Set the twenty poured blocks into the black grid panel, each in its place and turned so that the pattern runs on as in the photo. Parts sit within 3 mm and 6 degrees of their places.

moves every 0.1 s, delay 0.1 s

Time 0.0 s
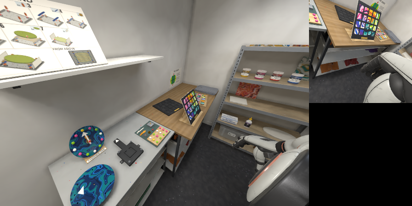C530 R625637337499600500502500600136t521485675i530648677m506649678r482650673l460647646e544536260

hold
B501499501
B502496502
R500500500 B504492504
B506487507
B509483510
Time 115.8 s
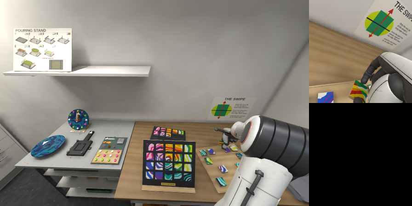C530 R631669388499600497554503584023t524536655i524597657m509564589r486561579l469560572e566547291

R478498514500509500500
R478499513500509500500
R476500513500510500500
R474501514500511500500
R472502514499512500500
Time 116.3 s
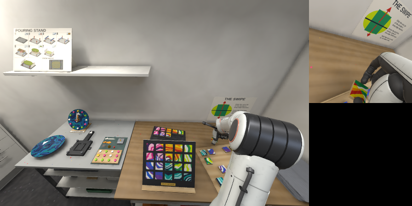C530 R620669395499600497567503574023t524536655i524597657m509564589r486561579l469560572e561546294

R468503515499514501500
R460505517500517501500
R453507519499519500500
R450510519499520500500
R450510518499521501500
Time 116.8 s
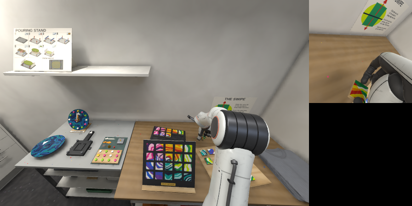C530 R599672404497600496586504551023t524536655i524597657m509564589r486561579l469560572e553548301

R450511517499521501500
R450511518499520501500
R450511518499520502500
R451510518499520502500
R451509519499520502500
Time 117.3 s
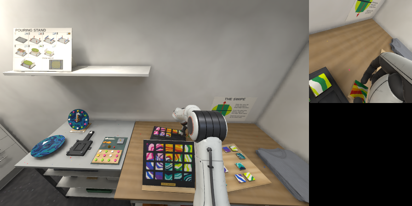C530 R572678414495600497599505513023t524536655i524597657m509564589r486561579l469560572e542558316

R453510519499519502500
R459513517500517502500
R468515514500513502500
R479512510500509502500
R487508506500505502500
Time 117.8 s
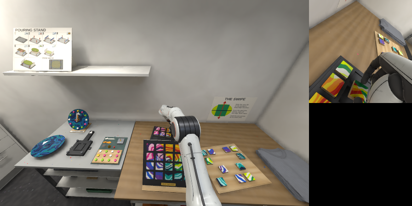C530 R549685424494600499598506480023t524536655i524597657m509564589r486561579l469560572e531578332

R495504502500502501500
hold
hold
hold
R501499499500500501500
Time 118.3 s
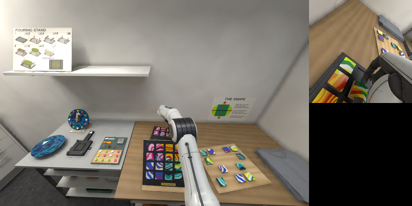C530 R547686425493600499597506478023t524536655i524597657m509564589r486561579l469560572e531579333

R501500499
R502505499498501501500
R502508499496501500500
R502508500497501500500
R501505500
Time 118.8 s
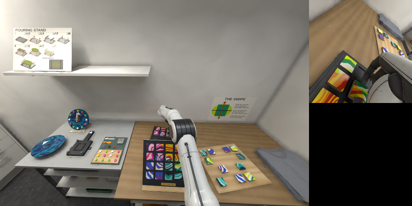C530 R548689425492600495597506476023t524536655i524597657m509564589r486561579l469560572e531582335

R501502499
R501501499
R503500500
R504500501
R503501500
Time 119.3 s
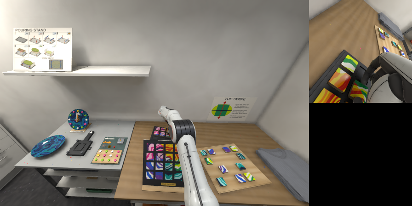C530 R549690425492600495597506476023t524536655i524597657m509564589r486561579l469560572e531584336

Rt500506498i501494498
R501501499t500502500i500499500
Rt500499500i500501500
Rt500498500i500502500
Rt500497500i500503500
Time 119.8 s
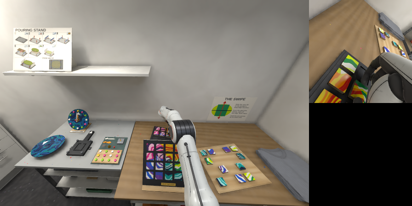C530 R549691425492600495597506476024t524535655i524598657m509564589r486561579l469560572e531585336

Rt500497500i500503500
Rm500499506r500498505l501497503
Rm500499508l500498504
R500497499m500500508r500496506l501498508
R500493499m500500509r500499508l501499505
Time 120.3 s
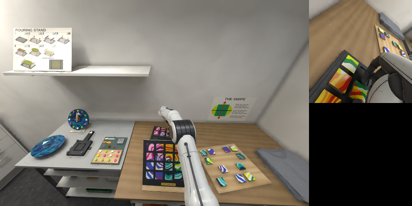C530 R549691425492600495597506476028t524532655i524600657m509563597r486558585l469557577e531585336

R502488498500499500500t500501500m500499508r500499506
R508484495500496500500r500501505l500500502
R516481492501492500500r500500503l500500502
R526482487501488499500l501500502
R535484482500483499500r500500501l501500502
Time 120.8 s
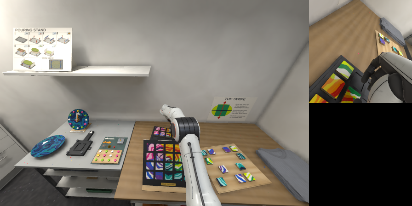C530 R554684423493600495599506484027t524533655i524600657m509562605r486557593l469556582e533578333

R543486478500478499500r500500501
R547486477501477499500l500499502
R549485477502476499500
R549483479502476499500m499500501
R549482480501475499500
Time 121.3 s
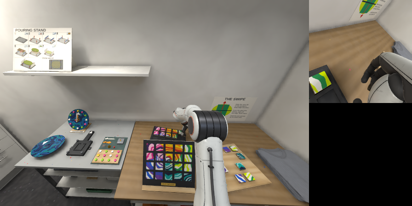C530 R580676411496600494595505531027t524533655i524600657m509561605r486557594l469555585e545555312

R550483480501475499500
R550484479502476499500
R548485479502477499500
R539488481501481499500
R532491483501484499500
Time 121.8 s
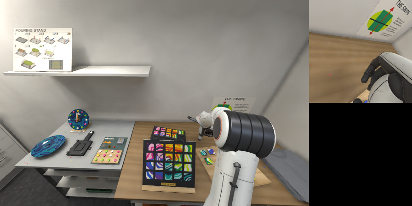C530 R605669401499600494572504569027t524533655i524600657m508562606r486557594l469555585e555546297

R529493484501486499500
R526494484501488500500
R521497485501490500500
R519498486501491500500
R519499485501491500500
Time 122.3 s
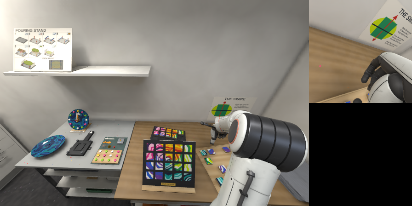C530 R617667394501600496556503583027t524533655i524600657m508562606r486557594l469555585e559545291

R518500484501491500500
R517501483500491500500
R517502482500491500500
R517504480501490500500
R518505478501490500500
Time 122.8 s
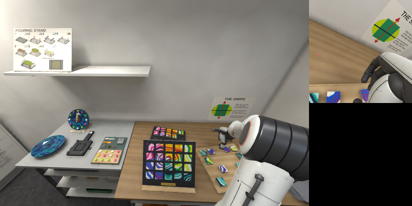C530 R628668384501600497539502592027t524533655i524600657m508562606r486557594l469555585e565545287

R518505478501490500500
R520507474500489500500
R524510467500487500500
R526513462501486501500
R528515458501485501500
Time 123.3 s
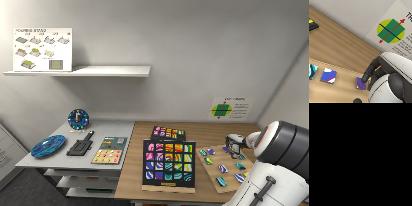C530 R640673368501600499517501598027t524533655i524600657m508562606r486557594l469555585e574547284

R529517456500485500500
R529522455500485500500
R527524458500485501500
R524524462500487501500
R518521471499490501500
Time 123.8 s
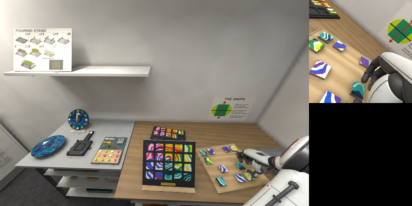C530 R655684346500600501490499599027t524533655i524600657m508562606r486557594l469555585e590555281

R512517480499493500500
R507510489499496500500
R502504495
hold
hold
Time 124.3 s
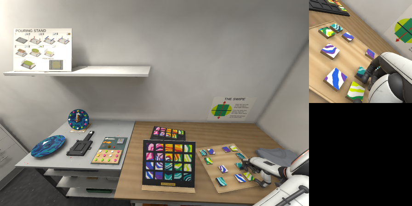C530 R659690340499600500483499598027t524533655i524600657m508562606r486557594l469555585e596560280

R498503500500500499500
R497508499
R498509499
R499506500
R499503500
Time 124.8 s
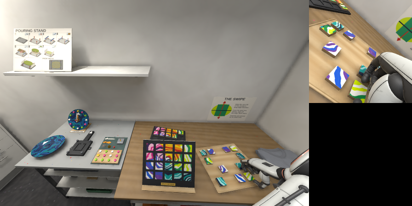C530 R659693340500600500483500598027t524533655i524600657m508562606r486557594l469555585e597561280

hold
hold
Rt500504500i500497500
Rt500507500i500495500
Ri500495500
Ri501495500
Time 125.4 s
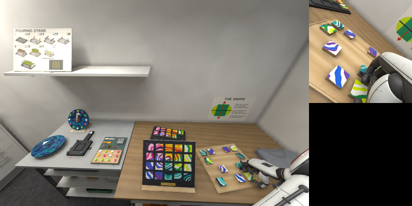C530 R659694340500600500483500598021t524537655i524598657m508561606r486557594l469555585e598561280

Rt500501498i500496498m500500499r500500499l501500499
Rt501505497i501493497m501500496r500500496l501501496
Rt501509496i501491496m501500495
R499495500m500500495r500500496l501501496
R498489500t501510497i502491497m500500495r500500496l501501496
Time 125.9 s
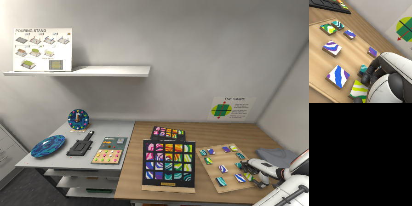C530 R659693340500600500483500598022t524536655i524596657m509562601r486557590l470556581e597561280

R494485504500498499500m500500496r500500496
R488484509500496500500m500500496r500501496l500501497
R480484517500493500500m500500496r500501496l500501497
R472485524500490500500m500500496r499501496l500501497
R465487529500488500500m500500496r499501496l500501497
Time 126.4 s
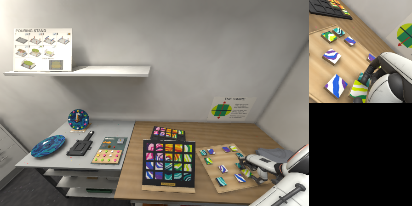C530 R652686346501600501475500597022t524536655i525597657m509562594r486558584l470558575e591557282

R461488533501487501500
R460493534501487501500m500502498r500502498l500501498
R460497534501486501500
R460499534501486501500
R459499535502486501500m500501499r499502499
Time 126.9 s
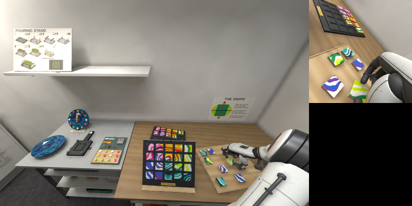C530 R632682364500600501451499587022t524536655i525597657m509563590r486560580l469559572e585555290

R459500535502486501500
R460499534502486501500
R460499534501486501500
R460499534501487501500
R459499534502486502500
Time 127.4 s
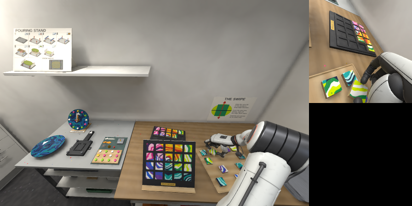C530 R612682381499600502432498573023t524536655i525597657m509564589r485561579l469560572e581557299

R460499534502486502500
R460499534502486501500
R461499533502487501500
R459499534501487501500
R460500533501486501500
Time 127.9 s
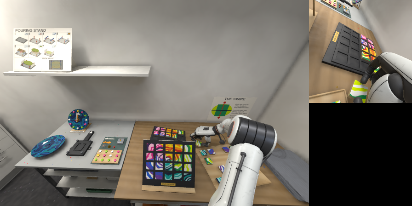C530 R588682401497600503414495550023t524536655i525597657m509564589r485561579l469560572e574565314

R460500533502486502500
R462501532502487502500
R466505529501489501500
R471508524501491501500
R480508517501493501500
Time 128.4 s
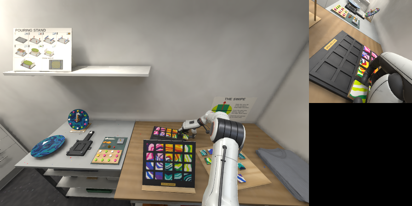C530 R567684419494600503404494528023t524536655i525597657m509564589r485561579l469560572e568578328

R488506510501496501500
R495503503501498501500
R499500500
hold
hold
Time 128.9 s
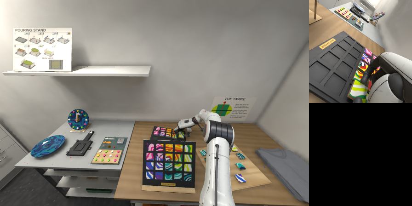C530 R562686423493600503403493522023t524536655i525597657m509564589r485561579l469560572e568582331

hold
hold
hold
R501500499
hold
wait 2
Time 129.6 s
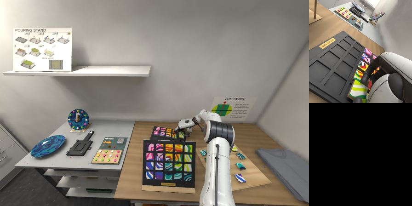C530 R563687423493600503403492522023t524536655i525597657m509564589r485561579l469560572e568582330

R499503499502501500500
R498508499
R498508499502500500500
R499505500
R500502499
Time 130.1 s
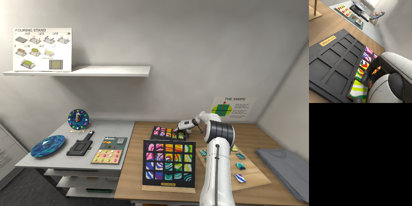C530 R562690423493600506403492522023t524536655i525597657m509564589r485561579l469560572e568582331

R500501498
R501500497
R502500496
R502501497
Rt501507498i501493497
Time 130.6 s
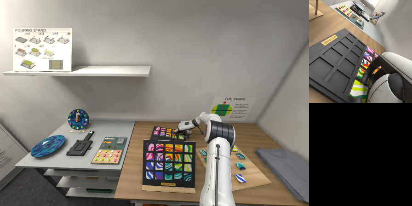C530 R563691422493600506403492522023t524537655i524597657m509564589r485561579l469560572e568582330

R501501499t500502499i500497499
Rt500499500i500500499
Rt500498500i500501500
R500500499t499497500i500502500
Rt499496500i500502500
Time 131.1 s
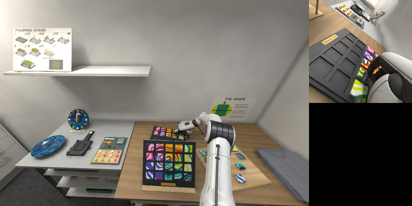C530 R563691422493600506403492522024t524536655i524598657m509564589r485561579l469560572e568582330

Ri500502500m500500501r500500501l500500501
Rt500499500m500499507r500499502l500499502
Rm500499508r500497508l501497507
Ri499500499m500500508r500498505l502496507
R500498499m500499508r501496506l501498507
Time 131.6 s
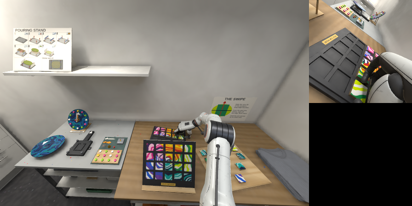C530 R563691422493600506403492522028t523533655i524600657m509563597r486558586l469556578e568582330

R500494499m500499507r501497505l500501504
R501489498500501500500m500499505l500501504
R505485495500504500500r500500503l501500502
R511484492500507499500r499501502
R520487486499513499500l501499501
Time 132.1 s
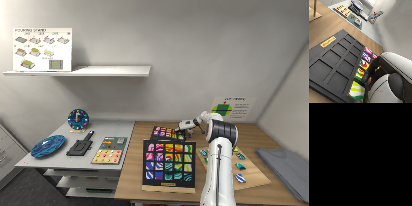C530 R565687421493600506404492526027t523533655i523600656m509562605r486556592l470556584e568579328

R528492480499519499500r500501502
R535496475499523499500
R540498472499526499500r500501501
R541499471498527499500
R541499471498527499500
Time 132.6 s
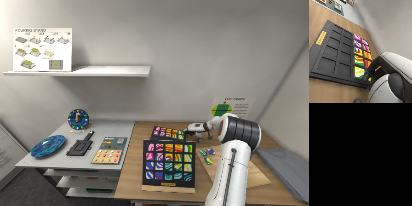C530 R583684409497600506422494562027t523533655i523600656m509562605r486557594l470555585e571565316

R541499472498527499500
R540499472498527499500
R540502472498527499500
R540505472498527499500
R536508475498523499500
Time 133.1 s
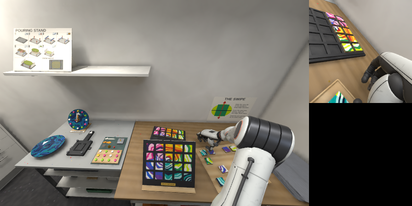C530 R607685393499600502469498595027t524533655i523600656m509562605r486557594l470555585e574555300

R529509479499519498500
R520509486499514498500
R512506491499508499500
R505503496499503499500
hold
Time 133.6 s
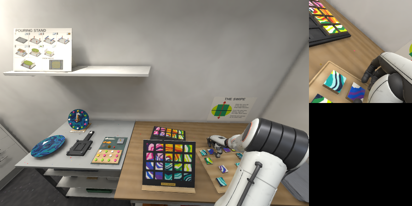C530 R617690386500600501491499600027t523533655i523600656m509562605r486557594l470555585e576554298

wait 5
R499499500
hold
hold
hold
R500504500
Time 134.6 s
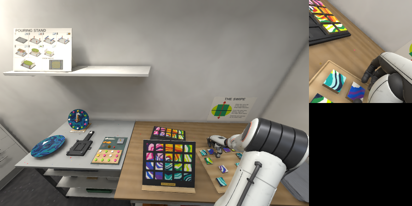C530 R617690386500600500491500600027t523533655i523600656m509562605r486557594l470555585e576554298

R500508500
R500509500
R499506499
R499503499
R499501499t500505500i500498500
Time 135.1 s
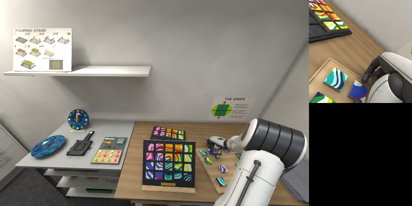C530 R617693386500600500491500600027t523533655i523600656m509562605r486557594l470555585e577556299

Rt501507500i501495500
hold
Rt500498500i500499500
Rt500501499i500497499m500500499r500500499l500500499
Rt500505498i501494498m500500496r500500496l500500496
R500498499m500500495r500500496l501500496
